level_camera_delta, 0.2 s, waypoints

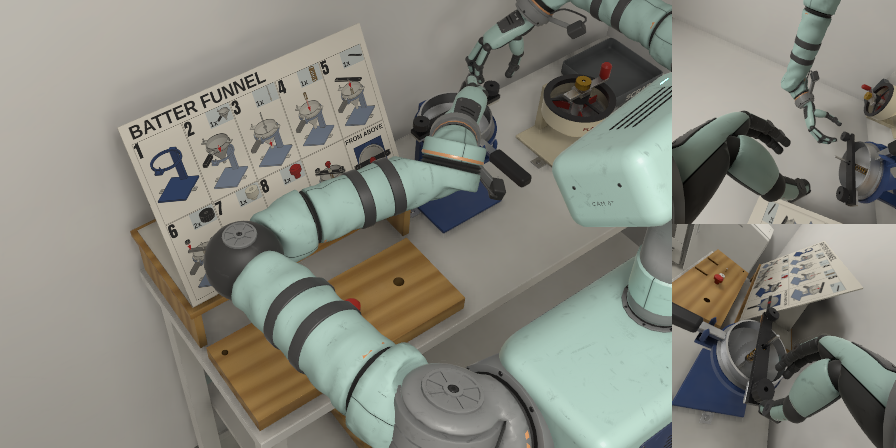R 257 981 1195, -2 100 -1, -98 -2 -17, 38, tips 13 14 105, 20 64 106, 5 64 105. L 168 868 966, -8 76 65, -39 58 -72, 44, tips 12 -11 104, 18 -67 105, 4 -67 105. Base. Camera 1230, -1 75 66, 100 1 0

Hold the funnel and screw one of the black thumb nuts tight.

R500508500501495497501t500500500i500500500 L532527507495508516501t500500500i500500500m500500500 B500500500
